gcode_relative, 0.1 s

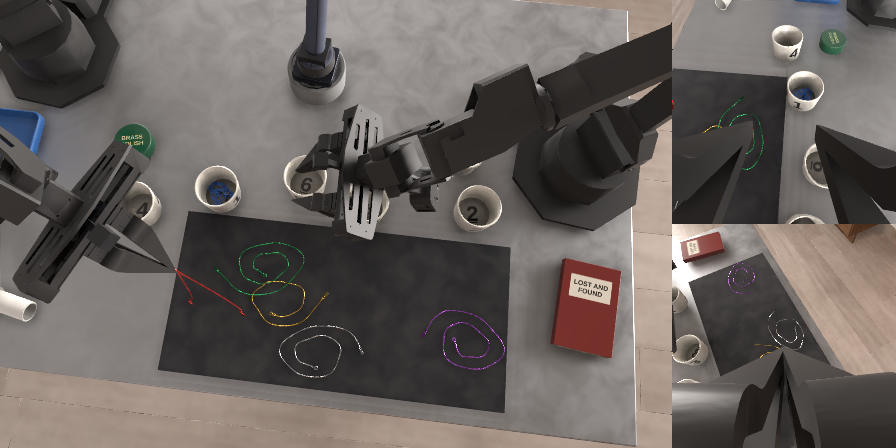R 411 -38 327, 18 62 -76, 96 -29 0, 0. L 265 61 218, 10 -69 -72, -99 -15 0, 38. Camera 451 153 831, -23 -7 -97, -24 97 -1

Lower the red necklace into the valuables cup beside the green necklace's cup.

T1 G91 G1 X-11.5 Y8.6 Z0.2 A-0.1 B-0.2 C0.7 S0.0
T2 G91 G1 X16.4 Y-1.5 Z13.6 A-3.3 B-0.4 C1.4 S37.7
